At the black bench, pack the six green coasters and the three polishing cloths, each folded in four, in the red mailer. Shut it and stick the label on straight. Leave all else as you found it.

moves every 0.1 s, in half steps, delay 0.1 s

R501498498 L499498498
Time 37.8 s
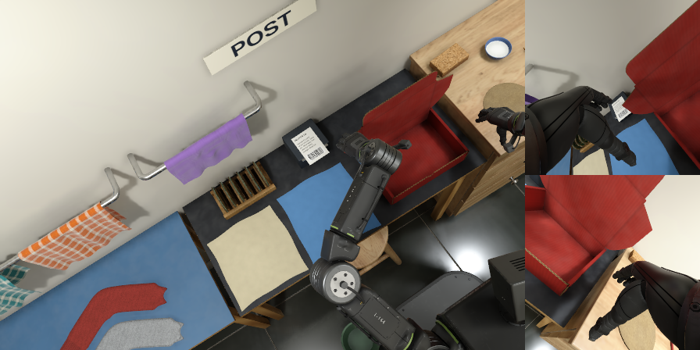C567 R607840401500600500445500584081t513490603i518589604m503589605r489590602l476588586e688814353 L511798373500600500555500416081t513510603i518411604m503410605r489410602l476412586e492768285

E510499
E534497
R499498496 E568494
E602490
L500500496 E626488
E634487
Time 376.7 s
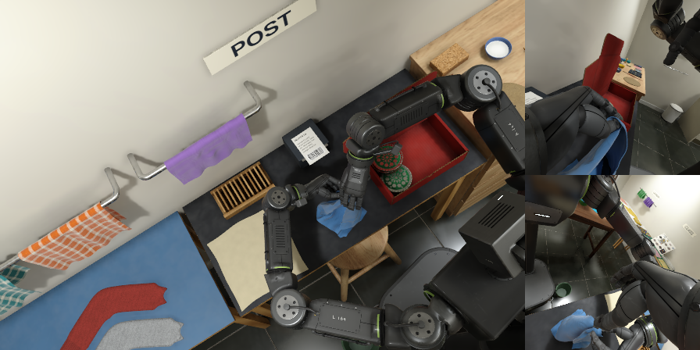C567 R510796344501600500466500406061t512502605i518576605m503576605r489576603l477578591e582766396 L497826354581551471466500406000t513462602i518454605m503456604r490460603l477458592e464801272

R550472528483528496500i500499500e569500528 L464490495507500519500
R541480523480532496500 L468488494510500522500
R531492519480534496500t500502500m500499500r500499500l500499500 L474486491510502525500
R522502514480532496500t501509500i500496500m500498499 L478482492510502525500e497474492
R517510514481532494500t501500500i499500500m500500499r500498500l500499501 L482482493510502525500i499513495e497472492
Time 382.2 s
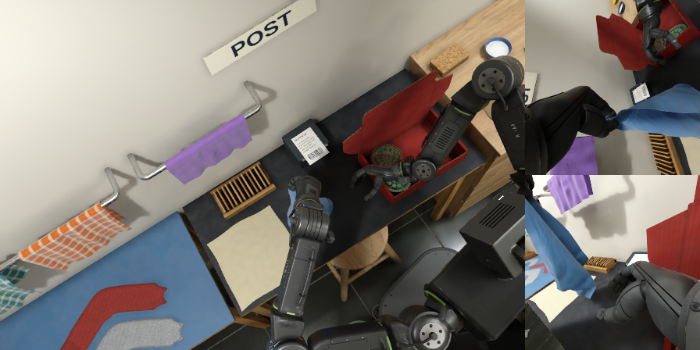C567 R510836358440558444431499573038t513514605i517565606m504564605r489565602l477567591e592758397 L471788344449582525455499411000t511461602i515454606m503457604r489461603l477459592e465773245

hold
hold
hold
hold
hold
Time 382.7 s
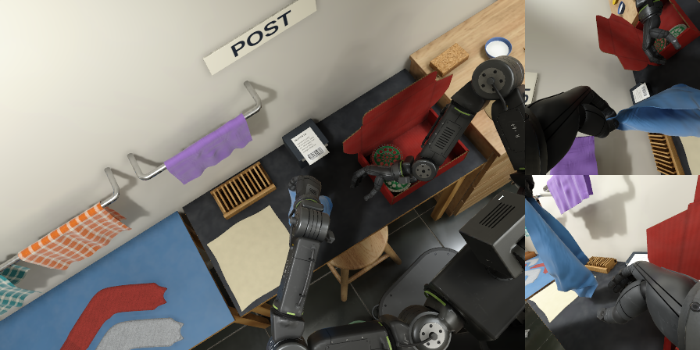C567 R510836358440558444431499573038t513514605i517565606m504564605r489565602l477567591e592758397 L471788344449582525455499411000t511461602i515454606m503457604r489461603l477459592e465773245

hold
hold
hold
hold
hold
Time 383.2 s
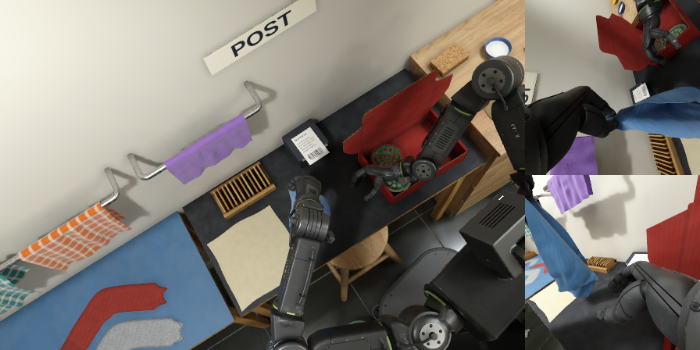C567 R510836358440558444431499573038t513514605i517565606m504564605r489565602l477567591e592758397 L471788344449582525455499411000t511461602i515454606m503457604r490461603l477459592e465773245

hold
hold
hold
hold
hold
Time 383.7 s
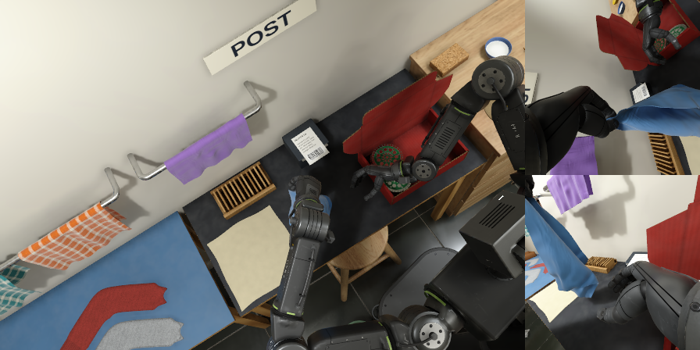C567 R510836358440558444431499573038t513514605i517565606m504564605r489565602l477567591e592758397 L471788344449582525455499411000t511461602i515454606m503457604r489461603l477459592e465773245

hold
hold
hold
hold
hold
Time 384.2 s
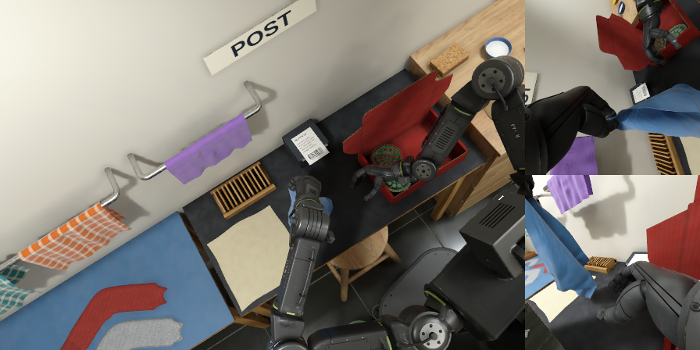C567 R510836358440558444431499573038t513514605i517565606m504564605r489565602l477567591e592758397 L471788344449582525455499411000t511461602i515454606m503457604r490461603l477459592e465773245

hold
hold
hold
hold
hold
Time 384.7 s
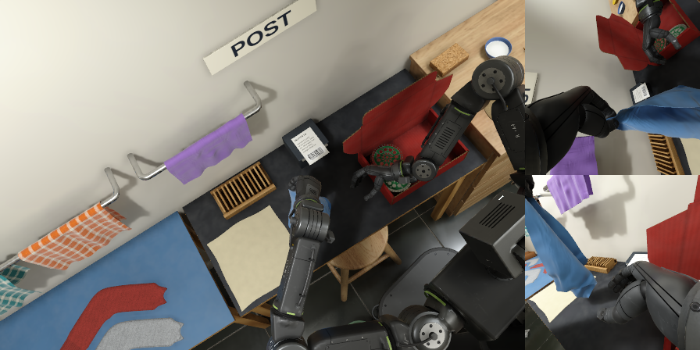C567 R510836358440558444431499573038t513514605i517565606m504564605r489565602l477567591e592758397 L471788344449582525455499411000t511461602i515454606m503457604r490461603l477459592e465773245

hold
hold
hold
hold
hold
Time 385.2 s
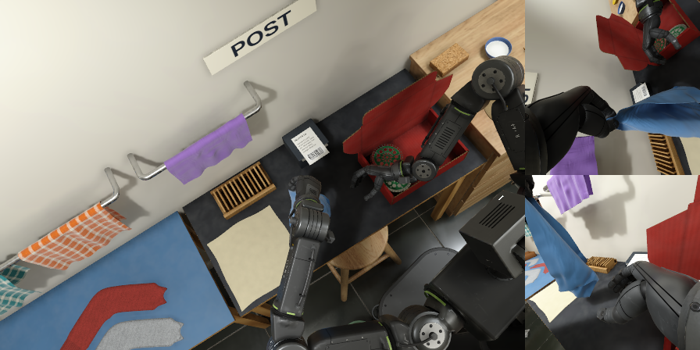C567 R510836358440558444431499573038t513514605i517565606m504564605r489565602l477567591e592758397 L471788344449582525455499411000t511461602i515454606m503457604r490461603l477459592e465773245

hold
hold
hold
hold
hold
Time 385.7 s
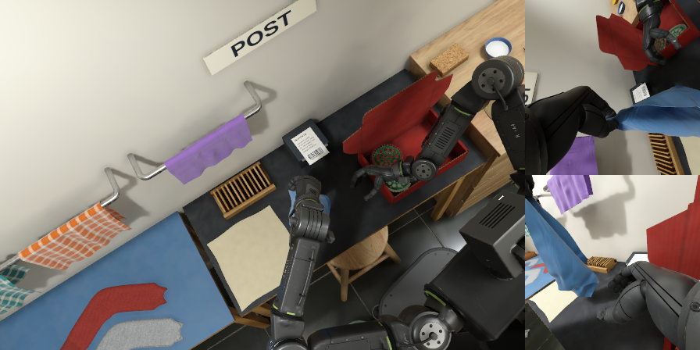C567 R510836358440558444431499573038t513514605i517565606m504564605r489565602l477567591e592758397 L471788344449582525455499411000t511461602i515454606m503457604r489461603l477459592e465773245

hold
hold
hold
hold
hold
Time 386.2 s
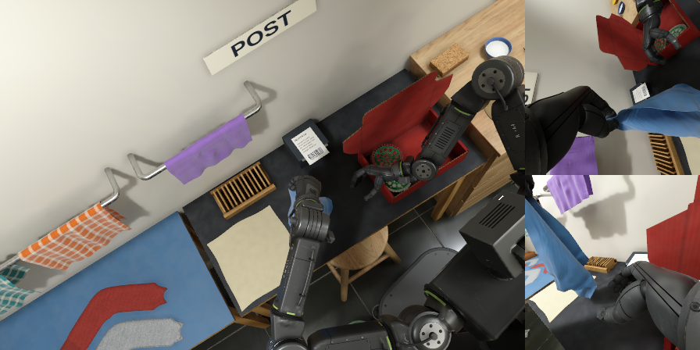C567 R510836358440558444431499573038t513514605i517565606m504564605r489565602l477567591e592758397 L471788344449582525455499411000t511461602i515454606m503457604r489461603l477459592e465773245

hold
R500498500 L503498497500504500500
R494498500497498500500 L504498493500508500500
R492496501 L503500487500514500500
R489498501497496503500 L505500485502516501500
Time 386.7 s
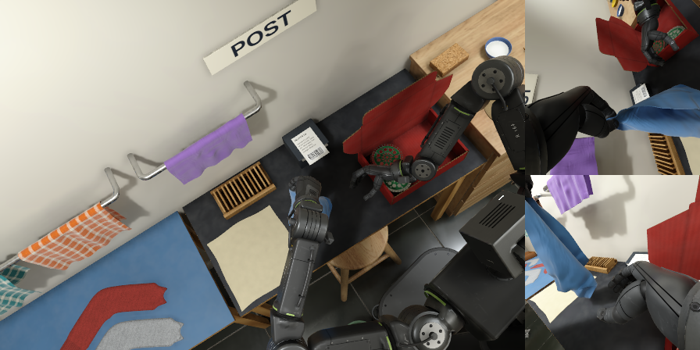C567 R510836359441557443431500572038t513514605i517565606m504564605r489565602l477567591e592758397 L471788344449582526453499412000t511461602i515454606m503457604r489461603l477459592e465774244

R487498502497494503500 L503500484502520501500
R486498504497494503500 L504500483500520500500
R488496505497494503500 L504500483500522500500
R488496505497496503500 L504500483500522500500
R486498504497496503500 L504500483500522500500
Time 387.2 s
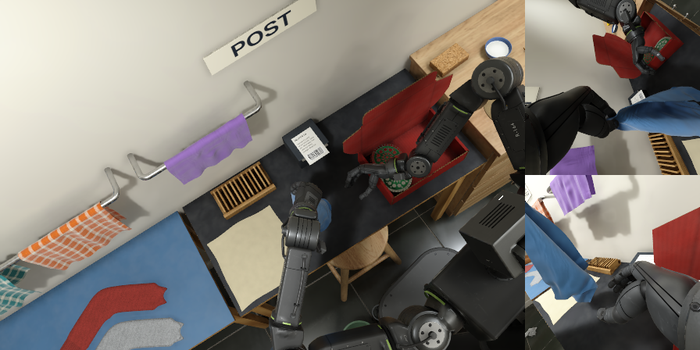C567 R506835359442555440428500570038t513514605i517565606m504564605r489565602l477567591e592760399 L472788340453582534440500420000t511461602i515454606m503457604r490461603l477459592e466776240

R486498504497496503500 L504500483500520500500
R486498504497494503500 L504500483500520500500
R486498504496494502500 L504500483500520500500
R486496501496494502500 L503500481500522500500
R486496501 L504500483500522500500
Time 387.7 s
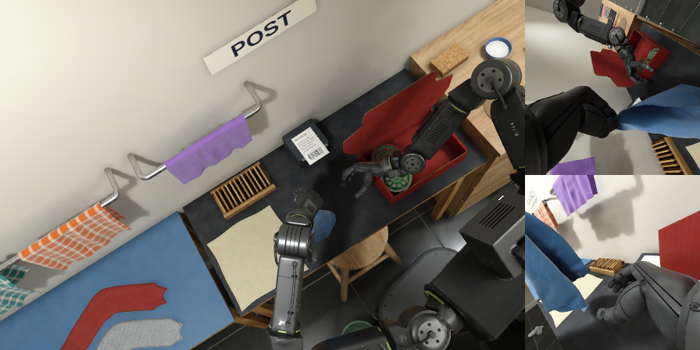C567 R503835360444553436426501567038t513514605i517565606m504564605r489565602l477567591e593763400 L472789337459582541429500430000t511461602i515454606m503457604r490461603l477459592e467778236

R486496501497496503500 L504500483500522500500
R484498500497494503500 L504500483500522500500
R482498500497494503500 L504500483498522499500
R482498500497494503500 L503500484498522499500
R479496497497494503500 L504500483500522500500
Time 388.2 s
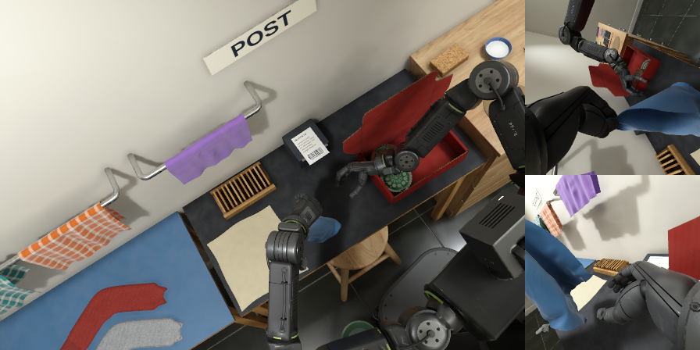C567 R499835360445551433423501564038t513514605i517565606m504564605r489565602l477567591e592767401 L473789333467582547418500443000t511461602i515454606m503457604r490461603l477459592e467780234

R477496493496492505500 L504500483500520500500
R472496492496492505500 L504500483500520500500
R471496488495492503500 L504500483500520500500
R468496488495492503500 L503500484500522500500
R466496487495494503500 L504500483499522502500
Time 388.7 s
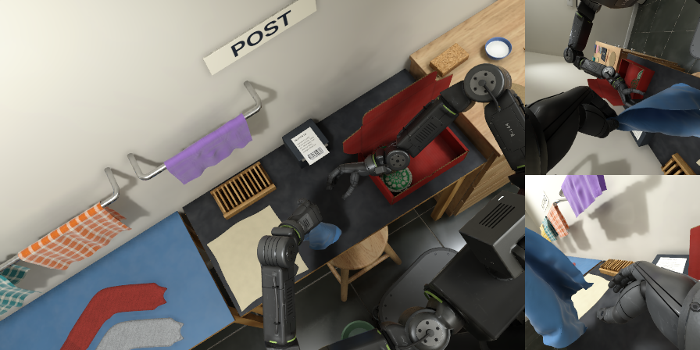C567 R493834358448547429419501559038t513514605i517565606m504564605r489565602l477567591e590772402 L473789330475582552410500456000t511461602i515454606m503457604r490461603l477459592e468782232

R465498485496494505500 L503500484499522502500
R465496485496492505500 L504500483499520502500
R468496485496492505500 L505500485500520500500
R474496488 L503500487500518500500
R481498491497496503500 L504500490500514500500e499498504
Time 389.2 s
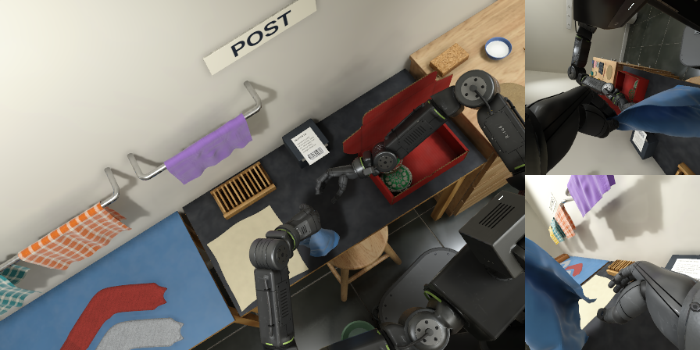C567 R485833355452544424416501554038t513514605i517565606m504564605r489565602l477567591e586778401 L474790326483582555404500471000t511461602i515454606m503457604r490461603l477459592e468783232

R485496495 L505498491500510500500e501494498
R493498496499498502500
L504498498
hold
hold
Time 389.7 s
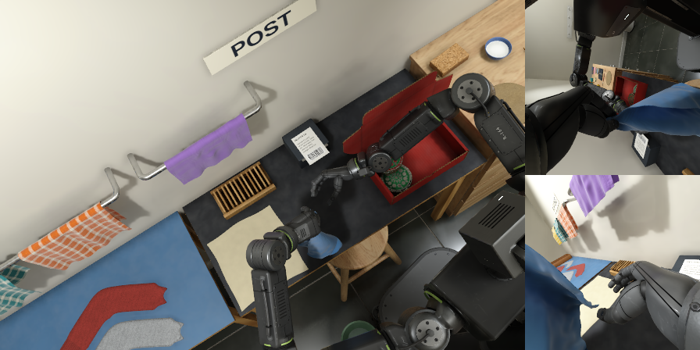C567 R482833354452542423415500553038t513514605i517565606m504564605r489565602l477567591e584781401 L474790325486582556403500476000t511461602i515454606m503457604r490461603l477459592e468782231

hold
hold
hold
hold
hold
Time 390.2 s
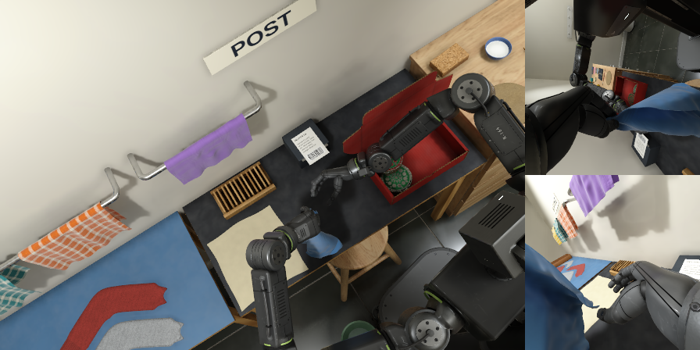C567 R482833354452542423415500553038t513514605i517565606m504564605r489565602l477567591e584781401 L474790325486582556403500476000t511461602i515454606m503457604r490461603l477459592e468782231

hold
hold
hold
hold
hold
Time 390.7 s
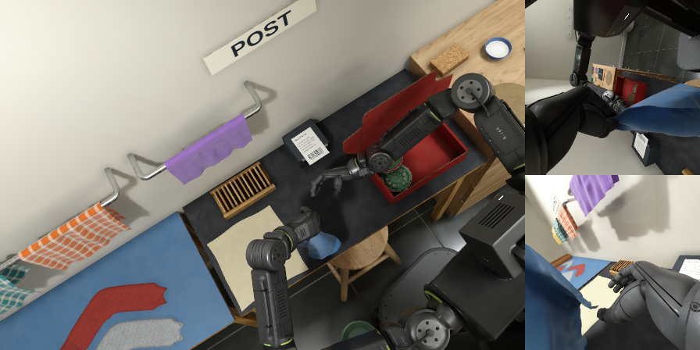C567 R482833354452542423415500553038t513514605i517565606m504564605r489565602l477567591e584781401 L474790325486582556403500476000t511461602i515454606m503457604r490461603l477459592e468782231

hold
hold
hold
hold
hold
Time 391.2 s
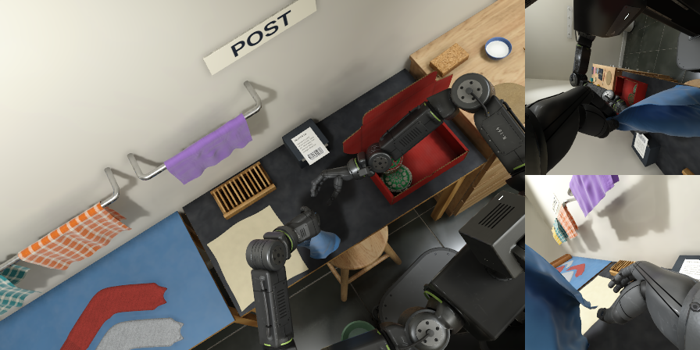C567 R482833354452542423415500553038t513514605i517565606m504564605r489565602l477567591e584781401 L474790325486582556403500476000t511461602i515454606m503457604r490461603l477459592e468782231

hold
hold
hold
hold
hold
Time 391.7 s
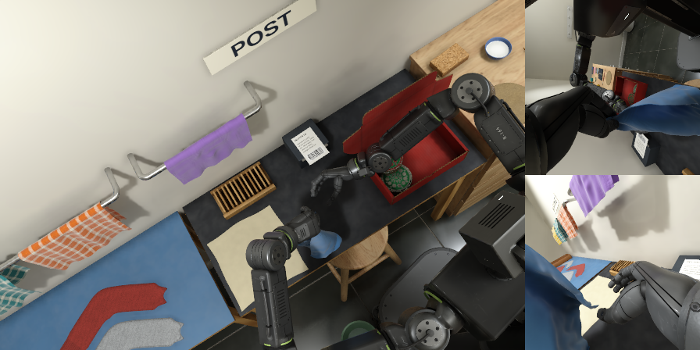C567 R482833354452542423415500553038t513514605i517565606m504564605r489565602l477567591e584781401 L474790325486582556403500476000t511461602i515454606m503457604r490461603l477459592e468782231

hold
hold
hold
hold
hold
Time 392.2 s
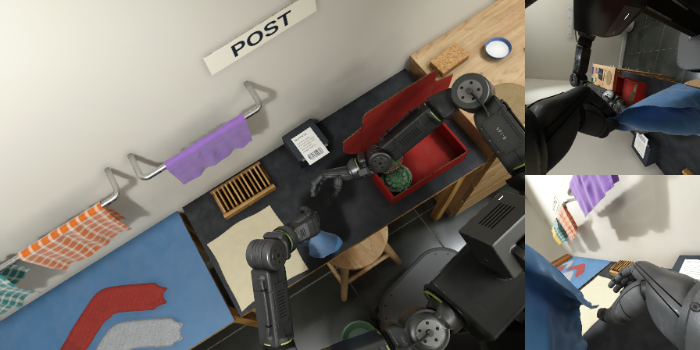C567 R482833354452542423415500553038t513514605i517565606m504564605r489565602l477567591e584781401 L474790325486582556403500476000t511461602i515454606m503457604r490461603l477459592e468782231

hold
hold
hold
hold
hold
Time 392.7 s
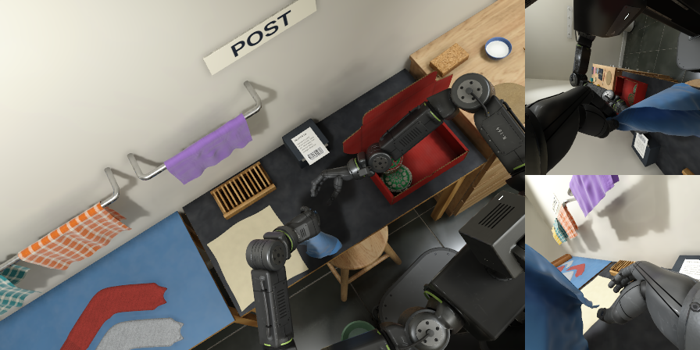C567 R482833354452542423415500553038t513514605i517565606m504564605r489565602l477567591e584781401 L474790325486582556403500476000t511461602i515454606m503457604r490461603l477459592e468782231

hold
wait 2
R499500492t500501500i500499500m500499500r500499500l500499500
R495504485t500503500i500497500m500498500r500497500l500498500
R488508474t500506499l500498500
R485510468t500502500i500497500m500498500l500497500 L503498500500502500500
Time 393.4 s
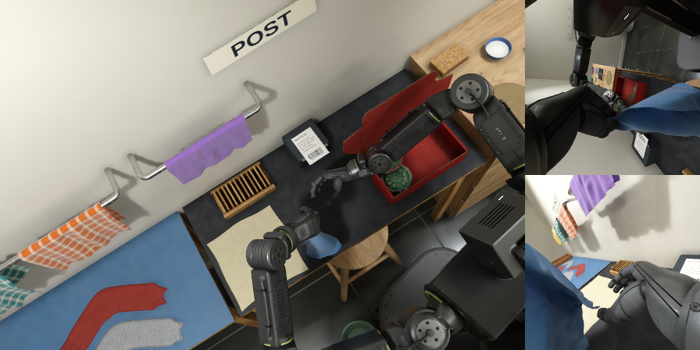C567 R482833354452542423415500553037t513514605i517564606m504564605r489565602l477566591e583781400 L474790325486582556403500476000t511461602i515454606m503457604r490461603l477459592e468782231

R482512463t500504500i500497500r500498500
R482512463t500508498i500495499m500497499r500497500l500497500
R482512463t500502500i500498500m500499500r500498500
R483510464t500506499i500496500m500497500
R486508470t500498500i500501500m500501500r500499500
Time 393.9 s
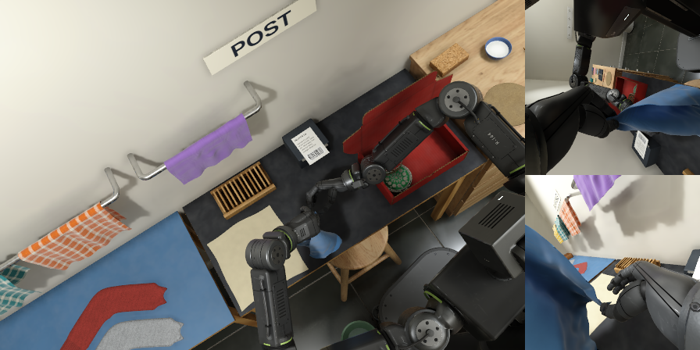C567 R477836346452542423415500553024t513523604i517558605m504560605r489560602l477562591e575781396 L474790325487582556403500477000t511461602i515454606m503457604r490461603l477459592e468782232

R491506477t499497500m500499500
hold
Rt500498501
hold
Rt500502500i500498500m500498500r500498500l500497500
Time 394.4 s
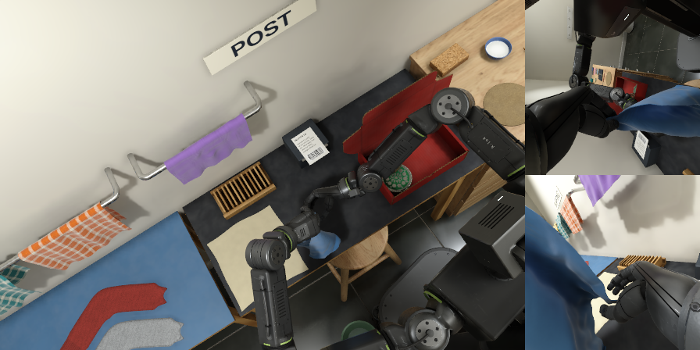C567 R475838341452542423415500553026t512520604i517559605m504559605r490559602l477561591e571781393 L474790325487582556403500477000t511461602i515454606m503457604r490461603l477459592e468782232

Rt500505500i500496500m500495500r500495500l500495500
Rt500505500i500496500l500495500
Rt500504500i500496500m500495500r500495500l500495500
Rt500504500i500496500m500496500l500496500
Rt500501500i500499500m499500500
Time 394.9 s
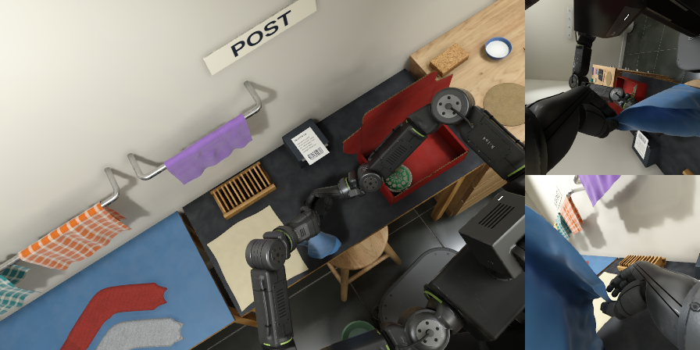C567 R475838341452542423415500553017t513525604i517555605m504554605r490554602l477555592e571781393 L474790325487582556403500477000t511461602i515454606m503457604r490461603l477459592e468782232

Rt501509497i500496499m500498499r500499500
Rt500502500i500499500m500499500
Rt500507498i500497499m500497499r500495500l500496500
Rt499497501i500500501m500499500r500498500l500498500
Rt500501501i500497501m500496501r500495500l500495500
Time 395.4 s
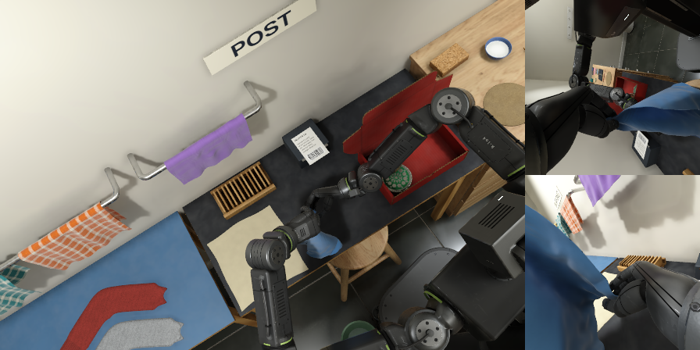C567 R475838341452542423415500553007t513531603i517551605m503551605r489551602l477552592e571781393 L474790325487582556403500477000t511461602i515454606m503457604r490461603l477459592e468782232

Rr500495500l500495500
Rt500503501i500494500m500495500r500495500l500495500
Rt500504500i500494500m500494500r500495500l500495500
Rt500505500i500493499m500494500r500495500l500495500
Rt500506500i500493498m500494500r500495500l500495500
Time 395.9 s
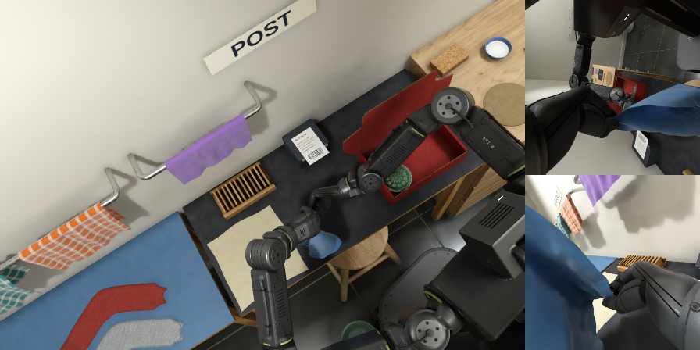C567 R475838341452542423415500553000t513533605i517546606m503545606r489543602l476545592e571781393 L474790325487582556403500477000t511461602i515454606m503457604r490461603l477459592e468782232

Rt500508499i500493498m500494499
Rt501511497m500496498
Rt502521492i499489496m501493496
Rt503529487i498485493m501491494
Rm501491495
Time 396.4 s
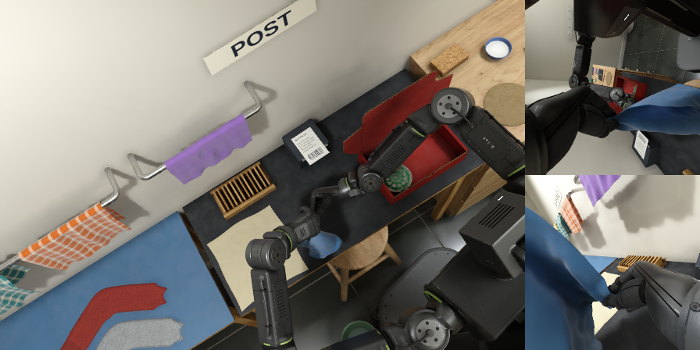C567 R475838341452542423415500553000t513533606i519543606m503541606r489538602l476540592e571781393 L474790325487582556403500477000t511461602i515454606m503457604r490461603l477459592e468782232

hold
Ri498484493m502493497
hold
hold
hold
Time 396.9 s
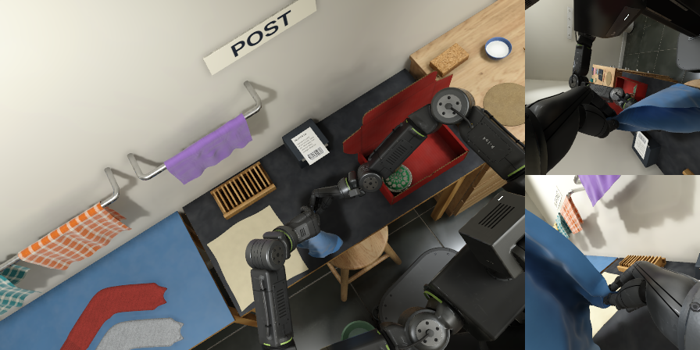C567 R475838341452542423415500553000t513537605i519544606m502539605r489538602l476540592e571781393 L474790325487582556403500477000t511461602i515454606m503457604r490461603l477459592e468782232

hold
Rt502523489
hold
hold
hold
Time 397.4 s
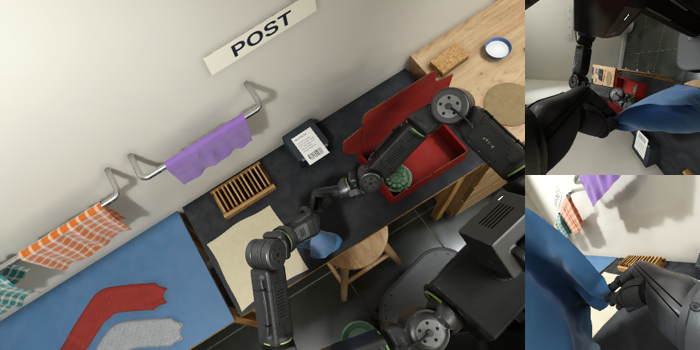C567 R475838341452542423415500553000t513539604i520545606m502538605r489538602l476540592e571781393 L474790325487582556403500477000t511461602i515454606m503457604r490461603l477459592e468782232

hold
hold
hold
hold
hold
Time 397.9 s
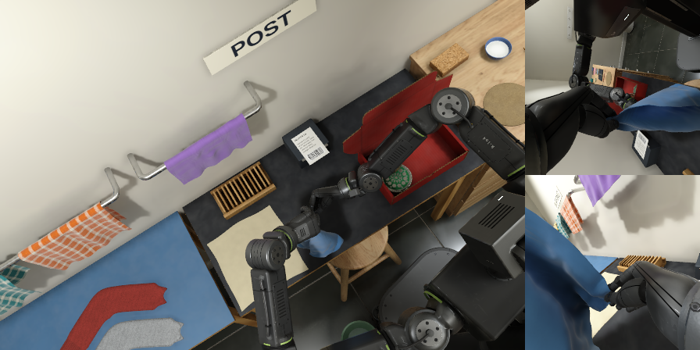C567 R475838341452542423415500553000t513540604i520545607m502538605r489538602l476540592e571781393 L474790325487582556403500477000t511461602i515454606m503457604r490461603l477459592e468782232

hold
R508494507505496497500 L502500501498496496500
R514490515512492495500 L496502505497492492500
R520484525519486490500 L492502509496490486500
R526482531523484488500 L490502512496488483500
R530480536527482487500 L488504514496486480500
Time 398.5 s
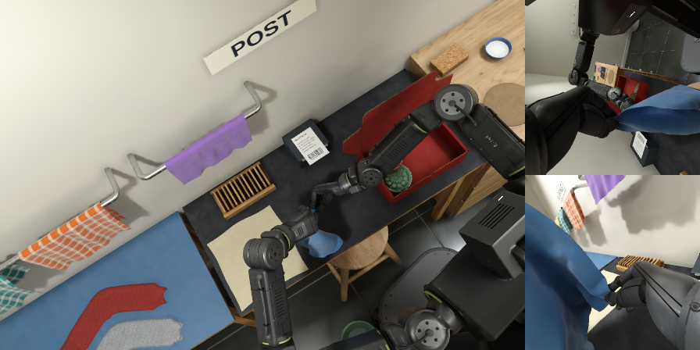C567 R477836344458550424412500548000t513540604i520545607m502538605r489538602l476540592e572777394 L473790326489583554404505473000t511461602i515454606m503457604r490461603l477459592e468782232

R534476537530480486500 L487504512494484479500
R535474539533482486500 L487506512494482479500
R538470536534484485500t502521490 L487506512494482479500
R541464535534488485500 L487508512496482478500
R544460535537492485500 L487508512496484478500
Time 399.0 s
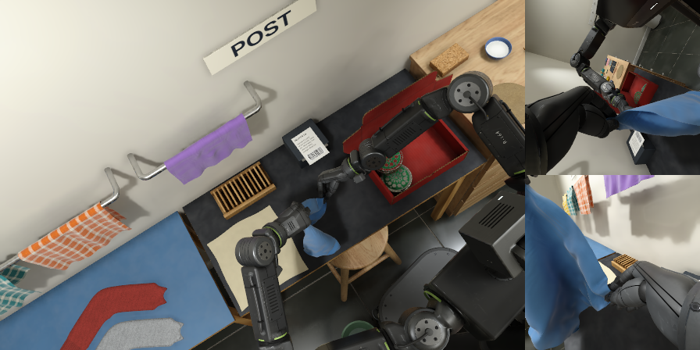C567 R485832353473570434407500537000t513540604i520546607m502538605r489538602l476540592e578764393 L469792329496587549410518461000t511461602i515454606m503457604r490461603l477459592e467783234

R544458535539494486500 L485510514496482478500l500501500
R542456531539494486500 L487512515494482479500
R539454526536498486500 L487514512494482479500
R536452523534504485500e513412424 L487514512496484480500
R532450518534512485500e509412407 L487514512496484480500
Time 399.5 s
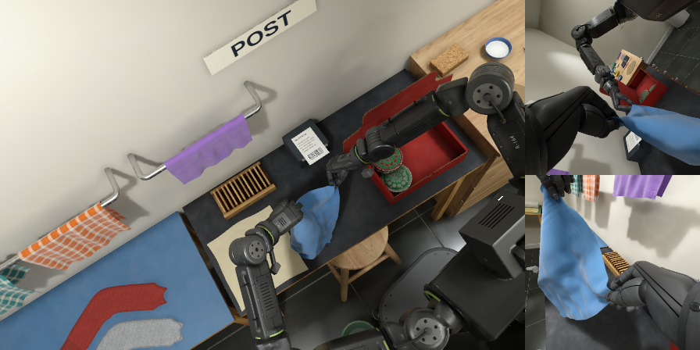C567 R493824360484587454406500533000t513541604i520546607m502538605r489538602l476540592e582744383 L466795332505589546420531449000t511462602i515454606m503457604r490461603l477460592e466785236

R531448516534516485500e509420402 L487518512496484480500
R526448512534520485500e507434406 L487518512496484478500
R522450511533520486500e507446413 L485520514496484478500
R516456509532524488500e503458418 L485522514494482479500
R512460508529526491500e497468418 L487524515494482479500
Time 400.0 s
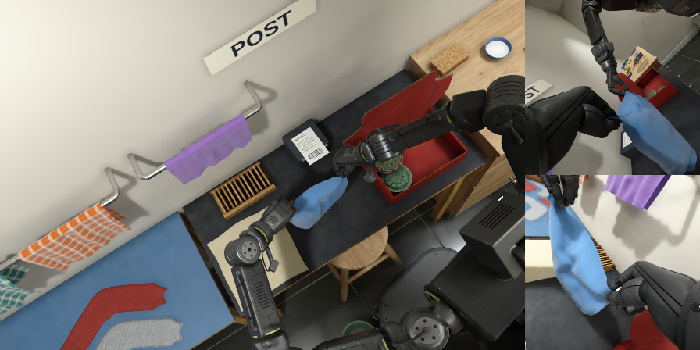C567 R499813364490597479411501545000t513541604i520546607m502538605r489538602l476540592e585727363 L463799335514589544432541439000t511462602i515454606m503457604r490461603l477460592e466786237

R506464505525530493500e493476420 L485524514494482479500
R505468504522532496500e492484427 L487526512496484478500
R503472503521530497500e490490444 L487524512496484480500
R503476503518526497500e492496461 L490522512496486483500
R503480503515522497500e491498477 L492518509496488486500
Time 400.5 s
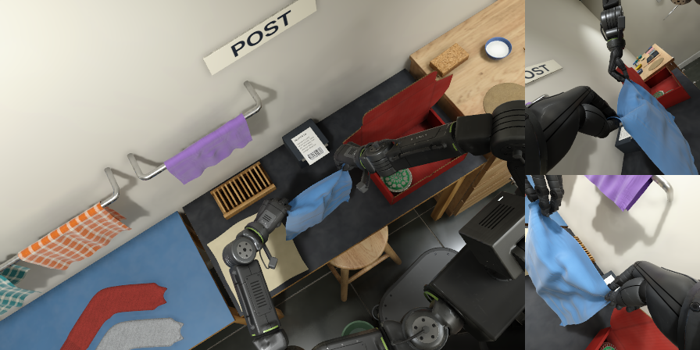C567 R500806366492600499423495563000t514541604i520546607m502538605r489538602l476540592e584721347 L459805337523588542448548429000t511462603i515454606m503457604r490461603l477460592e465789238

R504484501513516498500e492502485 L496512507498492490500
R503490500507510498500 L497506503500494494500
hold
R503498500
hold
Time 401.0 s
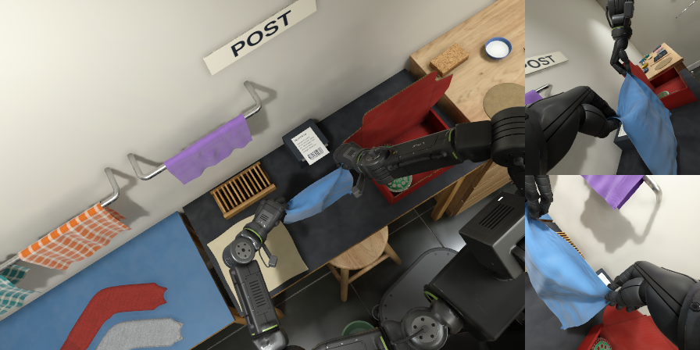C567 R500804366494600506429492570000t514541604i520546607m502537605r489538602l476540592e583721343 L458807339526587542454550426000t511462603i515454606m503457604r490461603l477460592e465790238

hold
hold
hold
L503498500498500499500
hold
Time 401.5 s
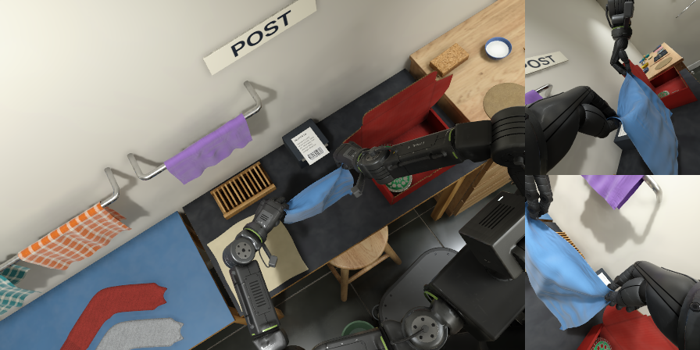C567 R500804366494600506429492570000t514541604i520546607m502537605r489538602l476540592e583721343 L458807339526587542454550426000t511462603i515454606m503457604r490461603l477460592e465790238

hold
hold
hold
hold
hold
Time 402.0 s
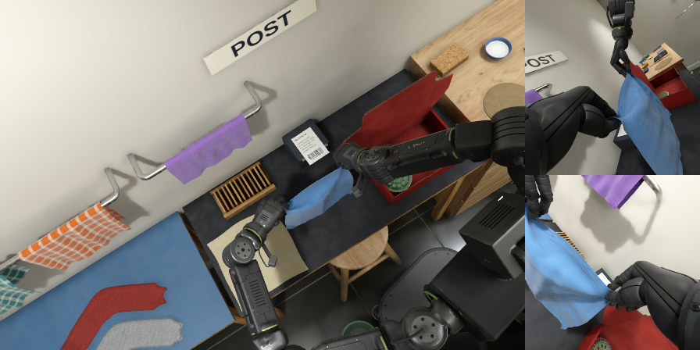C567 R500804366494600506429492570000t514541604i520546607m502537605r489538602l476540592e583721343 L458807339527587542455550426000t511462603i515454606m503457604r490461603l477460592e465790238

hold
hold
hold
hold
hold
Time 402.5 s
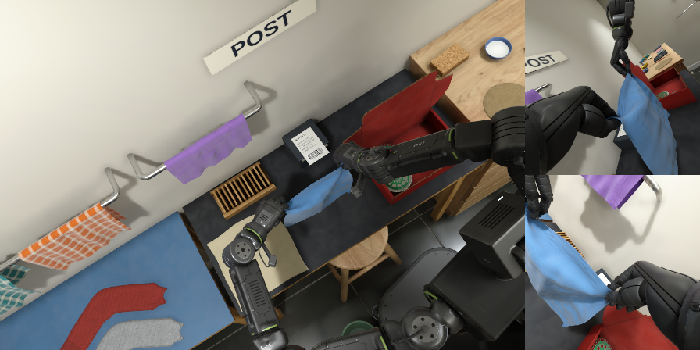C567 R500804367494600506429492570000t514541604i520546607m502537605r489538602l476540592e583721343 L458807339527587542455550426000t511462603i515454606m503457604r490461603l477460592e465790238

hold
hold
hold
hold
R499502507 L499502507
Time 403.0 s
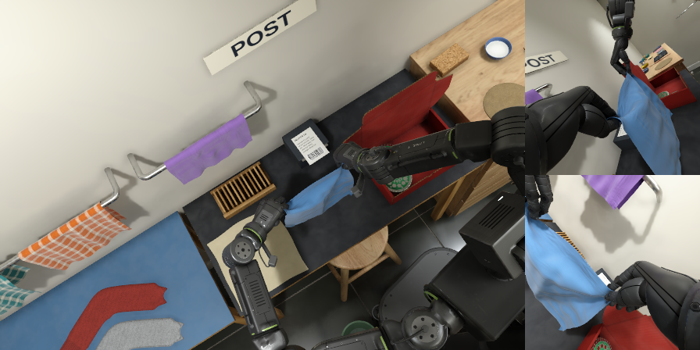C567 R500804366494600506429492570000t514541604i520546607m502537605r489538602l476540592e583721343 L458807339527587542455550426000t511462603i515454606m503457604r490461603l477460592e465790238

R496508517e488510524 L494506516
R489514531e485516545 L489512528
R486516538e483522559 L486514538
R484520539e483528562 L484516539
R485522535500500500500e484530561 L485518535
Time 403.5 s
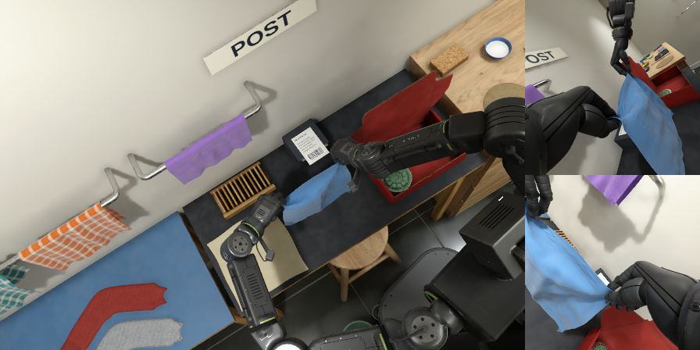C567 R497806372494600505429492570000t514541604i520546607m502537605r489538602l476540592e582723349 L456809344527587542455550426000t511462603i515454606m503457604r490461603l477460592e464790243

R493528523498500499500e484530552 L492524522
R498534511e485528545 L498532509
R503540503e484528539 L502540501
R505542497498498499500e484528539 L504542495
R513538488e490524536 L512536486
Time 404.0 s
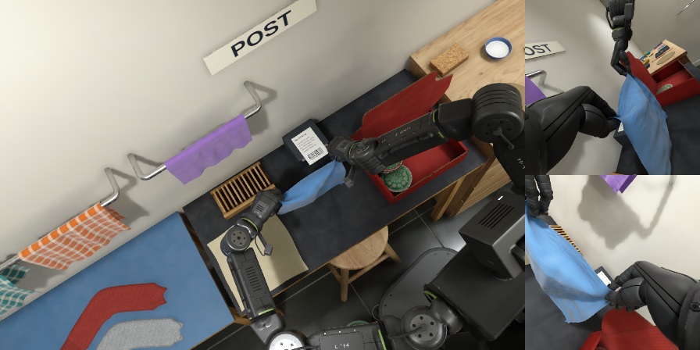C567 R496814375495600505429493570000t514541604i520546607m502537605r489538602l476540592e579729360 L454816347527587542455550426000t511462603i515454606m503457604r490461603l477460592e463793248

R520530477e497520531 L519528475e505518473
R526522467498500499500e502516528 L526522467
R528520461e502516528 L528520461
R527520463497500497500e501518530 L528520461
R526522464e499522531 L526520464
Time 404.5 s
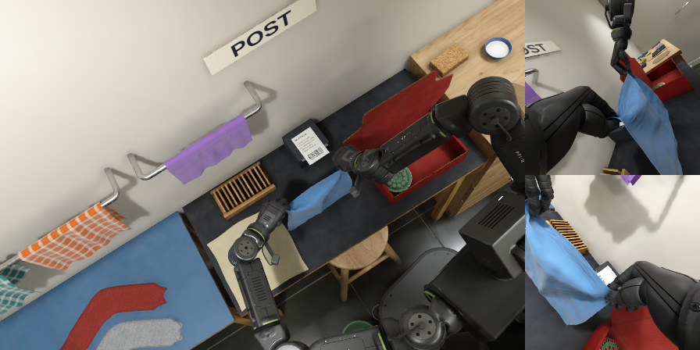C567 R500820370496600504428495569000t514541604i520546607m502537605r489538602l476540592e578733367 L458822341526587542455550426000t511462603i515454606m503457604r490461603l477460592e465796241

R526524467e498524533 L524522466
R525526468498498499500e494528534 L525524468
R523528470e491532535 L525528468
R523530470e490536533 L523530470
R523532470498500499500e485540532 L521532470500500500500
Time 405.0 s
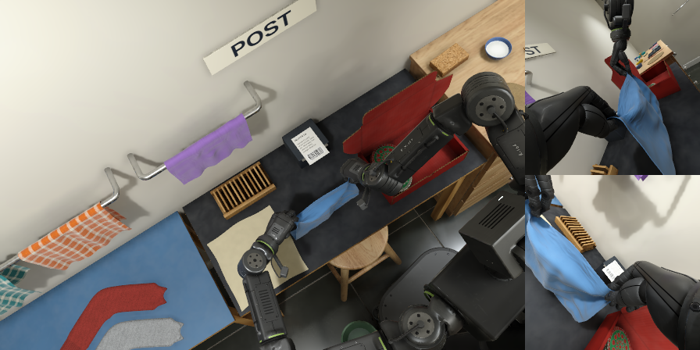C567 R504826362497600503427496569000t514541604i520546607m502537605r489538602l476540592e578738374 L463828334526587542455550426000t511462603i515454606m503457604r490461603l477460592e467796233

R522532471e485542532 L522532471
R522532471e484544531 L522532471
R522534471e484546528 L522532471
R522532471498498499500e483546525 L522532471
R522532471e483538517 L521532470
